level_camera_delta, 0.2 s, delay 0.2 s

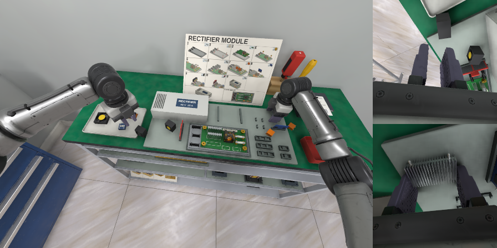R 417 559 423, 0 100 0, -17 0 -99, 59. L -213 434 308, 0 100 0, 71 0 71, 21. Camera 585, 0 84 55, 100 0 0

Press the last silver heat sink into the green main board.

R500491500500499500488 L500500500500500500500
